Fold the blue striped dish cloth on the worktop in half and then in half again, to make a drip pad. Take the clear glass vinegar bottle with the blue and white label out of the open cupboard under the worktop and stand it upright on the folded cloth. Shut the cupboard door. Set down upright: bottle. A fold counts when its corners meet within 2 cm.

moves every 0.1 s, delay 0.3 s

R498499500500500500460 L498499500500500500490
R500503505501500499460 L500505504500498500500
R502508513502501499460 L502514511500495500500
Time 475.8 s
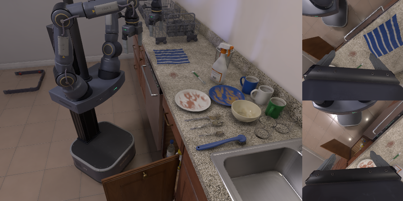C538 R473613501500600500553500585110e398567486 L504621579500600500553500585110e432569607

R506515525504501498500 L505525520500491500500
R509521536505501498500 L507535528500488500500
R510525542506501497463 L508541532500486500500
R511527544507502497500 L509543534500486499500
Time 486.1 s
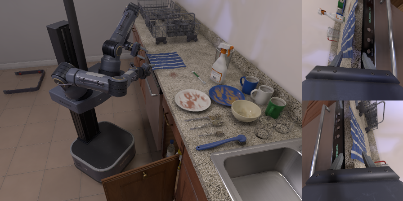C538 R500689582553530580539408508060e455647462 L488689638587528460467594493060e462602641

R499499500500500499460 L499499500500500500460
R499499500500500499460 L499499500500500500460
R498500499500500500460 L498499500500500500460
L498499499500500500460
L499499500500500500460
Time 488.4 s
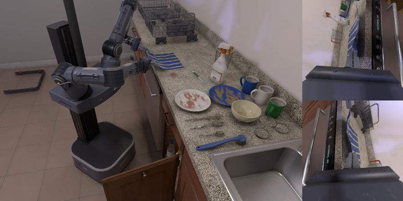C538 R499668575552531579541409509001e448622457 L487668630587530460464593492002e455581622

R496453476 L496453475500500502500
R495452476500500501500 L496452475499500502500
R496454475500500502500 L496454475499500502500
R499461476499500502500 L498460476499500502500e467497443
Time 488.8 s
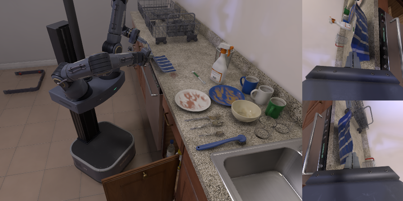C538 R498651566551533579543410509001e434602453 L486651621586533460461592492002e439566596

R503471478 L502470478499500502500
R511494485500500501500 L510495485
R518516492 L518516492
R526526500 L526525499
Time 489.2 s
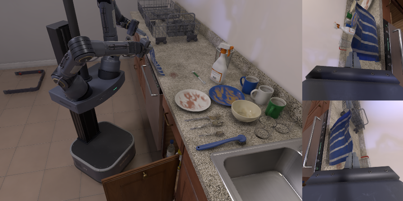C538 R497633555551534579545411510001e418588452 L486633611584535460458590491002e425564572

R531523504500500501500 L530523504500500501500
R532519506 L531519507500500502500
R532517507 L532517508
R533517507500500501500 L533516507500500501500
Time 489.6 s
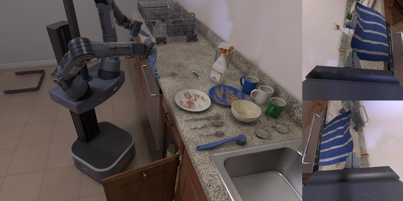C538 R508640553550535579546412510001e427595452 L496640608584536459457590490002e427564580

R533517507 L534517507500500501500
R533517506499501501500 L533517508500500502500
R532516507499501501500 L532516508
R532516507 L532516508500499501500
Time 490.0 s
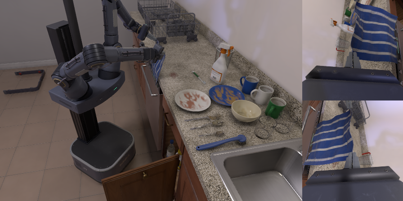C538 R521646556549536579547413510001e438603459 L509646611583537458455589490002e435565593

R533517507500500501500 L533517507500499501500
R533517506 L533517507
R532516507500501501500 L532516507500500501500
R527513506 L527513506500500502500
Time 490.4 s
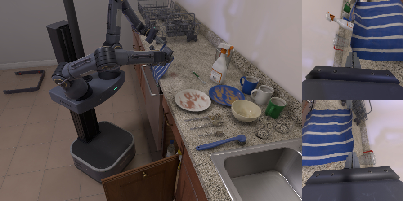C538 R535654559549537579549413511001e447611468 L523654614582539458453588490002e445569604

R520510504 L519510504
R502508499500500500500 L501508501
R486507496 L485508497
R475508494 L474508495
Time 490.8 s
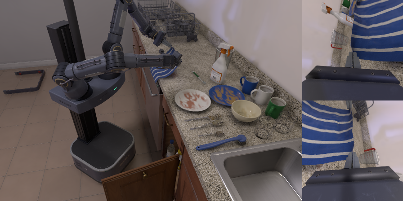C538 R548660562549538579550414511001e454620477 L536660617581540458451587490002e453574611

R471511494 L471510494
R471514494 L472514494
R473516495 L473516494
R477514496 L477515495
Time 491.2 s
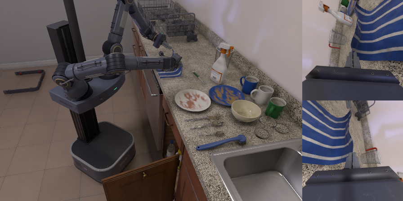C538 R542664560549538579550414511001e452619470 L530664616582540459452587490002e453574611

R481512496 L481512496
R488507497 L489507497
hold
hold
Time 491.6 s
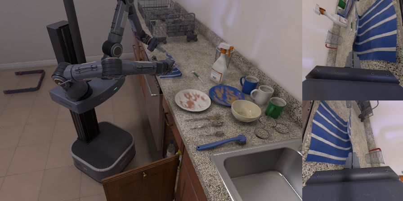C538 R532671558549538579550414511001e449621461 L520671614582540459452587490002e454575613

hold
hold
R491505498 L492504499500500499500
R483511496501500499500 L485510497500500498500
R476515495501500497500 L480515496500499497500
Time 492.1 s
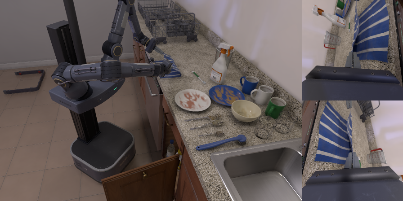C538 R531672558549538579550414511001e449622461 L519672613581541458451587490002e454576613

R474517495501500497500 L478517495501500496500e508515520
R475518495 L479518495501500497500e508517522
R479518496500500499500 L482518496500500498500e508517521
R483517497500500499500 L485517497
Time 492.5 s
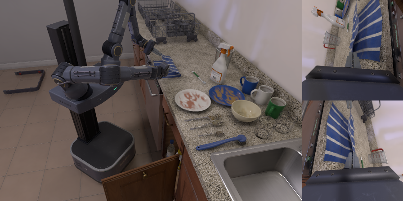C538 R523677556550536579548413510001e447629452 L513677612583538459455588490002e457580619

R488514498500500499512 L489515498500500499512
R493506498 L493507498
R497499499 L497500499
R499496499 L498496500
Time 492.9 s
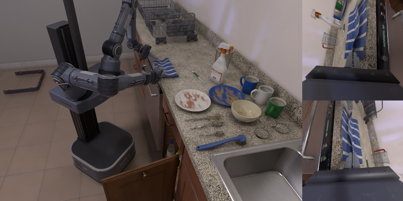C538 R516685555551535579546412510001e446638447 L506685611584535459457590490002e460587627

R498497499 L497498500
R494497493 L491497504
R490497486 L485496507
R488497482 L481496508
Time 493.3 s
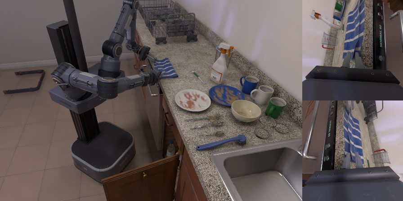C538 R515685554551535579546412510013e445637446 L505685610584535459458590490014e460587627

R489497484 L482497507
R493497491 L489498505
hold
R499499500 L499499500
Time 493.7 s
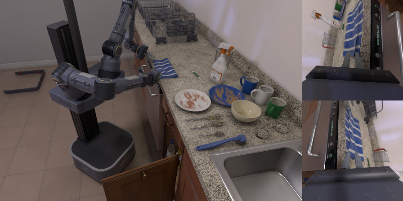C538 R512684549551535579546412510013e441636441 L500684613584535459458590490014e458586628

hold
R498500499500500500540 L499497499500500500522
R497501501498502500540 L499489499501501500500
R496503503496506500540 L501480497502502501500
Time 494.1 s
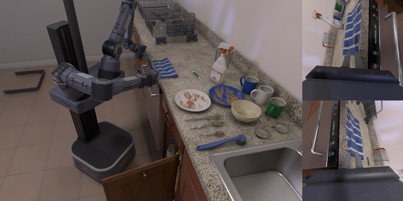C538 R511684548551535579546412510013e440636440 L498684614584535459458590490014e458586628

R494505506494510501540 L509476490506505503500
R493508507492513501540e510476522 L517478483509509504500
R492509508491514501540e512472528 L522483480511511505500
R492508508490514501537e512472532 L524487479513511506500
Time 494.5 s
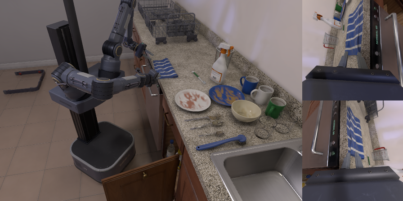C538 R509685549556539573547413511034e442632442 L500678612582539458455589495036e454579619

R492508507490515502500 L524489478513512506500
R492509506490515502500 L523490478512512506500
R494508506490515501500 L522490479512512506500
R497506504490515501500 L522489479513512506500
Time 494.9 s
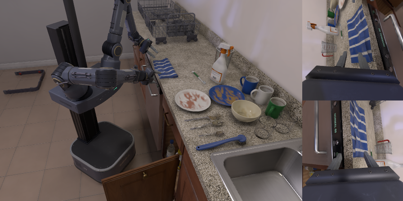C538 R507689552567548557551415512084e447621456 L509672605572551454450585515036e446570605

R504504502490515501500 L522489479513512505500
R512501500490514501500 L521491479513512505500
R513502499491512501500 L519493478512512506500
R509502499494509501500 L516495478512511506500
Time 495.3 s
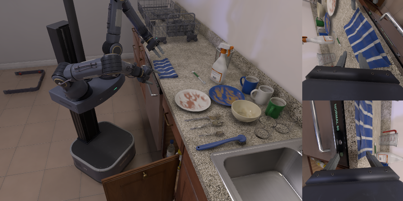C538 R505692554576556534555418513085e451615473 L519668596558566452447575539036e441568601

R505506499497505501500 L512499478512511506500
R503509500 L509501477513512506500
R501512500 L506505476513512506500
R500511500500500499500 L503507476513512506500
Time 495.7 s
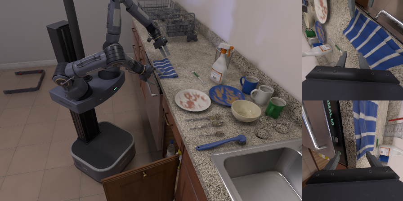C538 R511694554579560515559420512085e452613483 L528666586543580457451560563036e443569603

R496507499500500497500 L501509476512512506500
R491503499501500495500 L500509476512512506500
R488502499501500494500 L500509476513511506500
R486502499502500494500 L500509476513511505500
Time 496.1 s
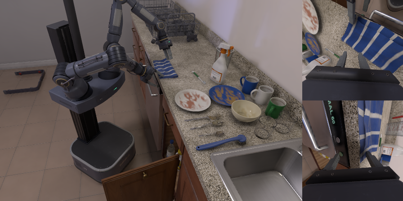C538 R512698554579559514558419512085e454616484 L530669577530589466458545579036e450571605

R486502499502500494500 L501509477513512505500
R488501499501500494500 L501509477512512506500
R493497499501500494500 L501509476513512506500e534514491
R497491500501500494475 L501509476513512506500
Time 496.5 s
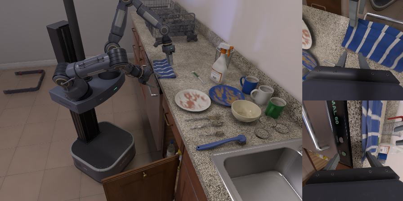C538 R507699553584552515551414511085e455619484 L531673567517596478469526591036e461575604

R502485500501500496500 L500508477513511505500
R505480501 L500507478512511505500
R506480500500500501500 L500505483509509504500
R505482501500500502500 L500504488506506503500
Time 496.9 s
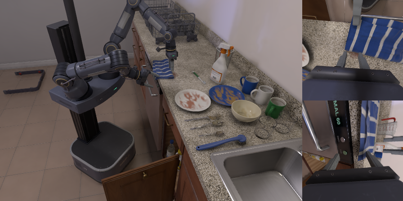C538 R505697553588544516543410509084e455619485 L532677557506600495484506599036e475580599

R503489500 L499502494503503502500
hold
hold
R499499500
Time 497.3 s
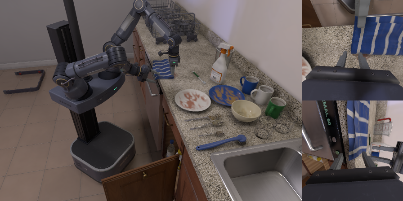C538 R508689554588545516544411509060e452614483 L532679550500600507495493600036e482584593

L499500500
L498509499
R500499500500500500460 L497518499500501500500
R500499500500500500460 L497520499
R499499500500500500460 L497517499
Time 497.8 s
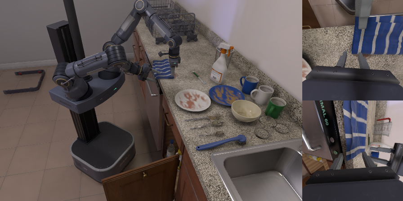C538 R508689553588545516544411509060e452614483 L532680550500600507496493600036e482584593

R499499500500500500460 L498513499
R499499499500500500464 L498509500500500499491
L498505502
L499502504500501500483
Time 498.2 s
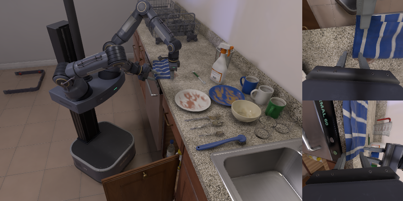C538 R509689554588546516545411509028e452614483 L532688550500600507497493600036e485587592

L499502506
L499502508501500500487
L499502506
L498502505500500500493
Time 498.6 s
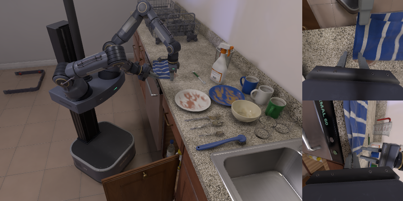C538 R509689553588546516545411509002e452614483 L532690550500600506498494600020e485587593

L498502506500500500493
L499503508
L499503507
hold
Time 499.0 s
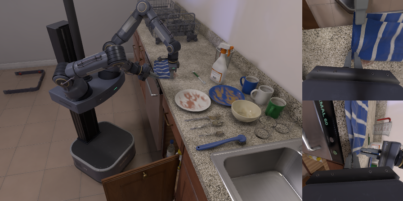C538 R509689553588545516545411509002e452614483 L531689552500600507498493600005e484586593

hold
hold
R499497498496498499500 L500500500
R501493495493496498500 L501496497
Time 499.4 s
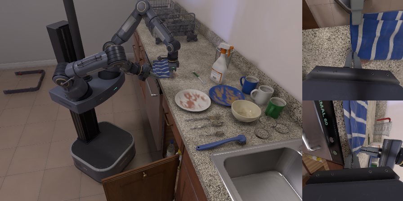C538 R509689553588545516544411509002e452614483 L531689554500600506498494600005e484586594

R503489492489494498500 L502490494499500500500
R504487489485492497500 L503485491
R506486489483491497500 L505483490498499500495
R508488489483491497500 L507486490498498500500
R509488489483491496500 L508488491497498500500
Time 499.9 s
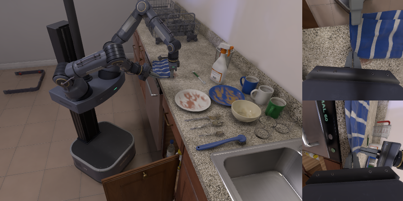C538 R510686551588545517541412523002e449608482 L533687552500600506497494600003e484586594

R509488489483491496500 L509489490497499500500
R509488489483491496500 L509489491497499500500
R509489489483491497500 L509489491497498499500e505505500
R509489489483491497500 L509489491497498499500
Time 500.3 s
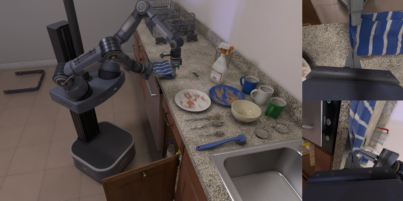C538 R514681547588545517532419549002e445600482 L536681548499600502495498600002e484586593

R509489490484491497500 L509489491497498500500
R509489489484490496500 L509489490497498500500
R508489489484490496500 L508489490497498500500
R508489489483491497500 L509488490497498500500
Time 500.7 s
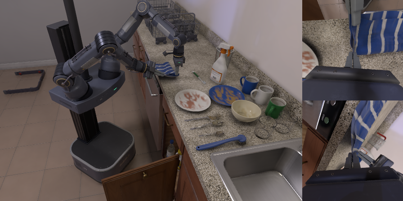C538 R518677542587545518520433571002e440595483 L540677545500600498493502600002e486588593

R509489490483491497500 L509488491497498500500
R509489490483491496500 L509489491497498500500
R508490490483491496500 L508490492
R506490494483491496500 L506490496498499500500
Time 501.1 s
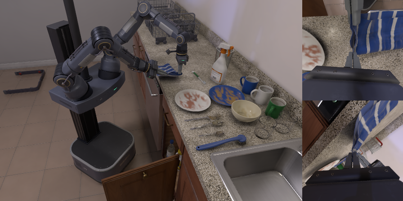C538 R523673538587545519507451587002e436590484 L545672541499600494490506599002e487589591

R504491500483491497500 L504491501497499499500
R500493509484491497500 L501493508496499499500
R498494514484491496500 L498494514497499500500
R497495516483490496500 L497495516497500500500
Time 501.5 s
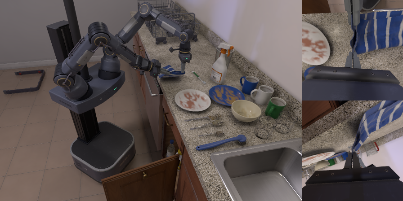C538 R526669535587545520492474596002e433586488 L548669538499600490489510599002e488589591

R497496516483490496500 L497495516497500500500
R497496516484491496500e496498519 L497495516497500500500
R496496515485492496500e496498518 L496496515497500500500
R497496512488493497500e496498516 L497496512
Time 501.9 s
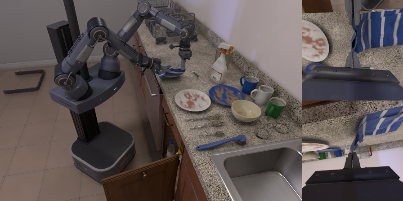C538 R526667541587546521478498597002e431584497 L548667544500599485488514598002e485588596

R497497509491494498500 L498497509498499500500
R498499504495497499500 L498498504
hold
hold
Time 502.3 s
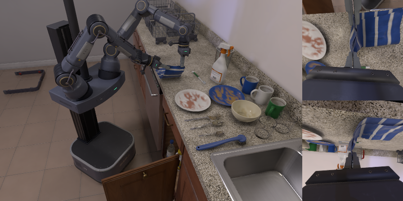C538 R526665547586545522466519592002e429583503 L547665550500598482488518598002e482586599

hold
R496501504497497499500 L496501505
R493503510494494498500 L493503511499498500500
R489505516491492497500 L488504518497496499500
